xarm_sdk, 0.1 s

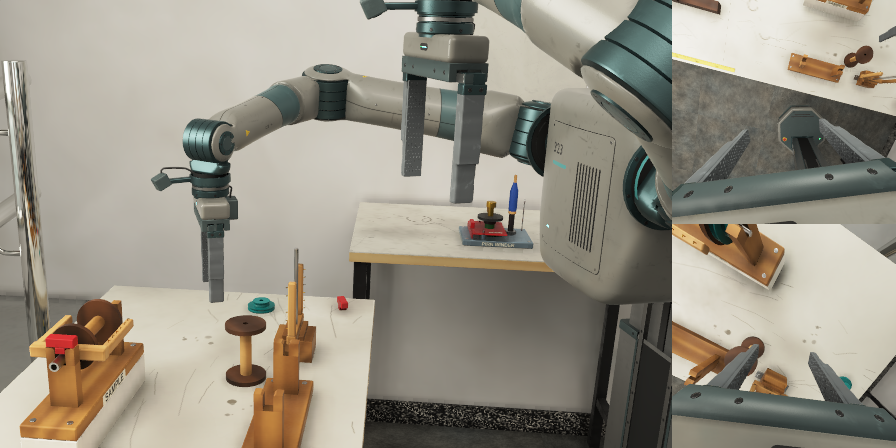R 680 -226 993, 0 0 -100, 10 -99 0, 92. L 424 200 1278, 0 0 -100, 13 -99 0, 128. Base. Camera 697 1009 1461, -18 -94 -28, -98 18 3
right.set_servo_cartesian([680.4, -226.0, 993.4, 179.9, 0.1, 6.0])
right.set_gripper_position(611)
left.set_servo_cartesian([423.8, 200.3, 1277.9, 179.9, -0.1, 7.2])
left.set_gripper_position(850)
base.move(0.0, 0.0, 0.0)

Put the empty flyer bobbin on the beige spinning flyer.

right.set_servo_cartesian([672.4, -213.4, 993.3, 179.9, 0.1, 6.5])
left.set_servo_cartesian([423.9, 200.3, 1277.9, 179.9, 0.0, 7.2])
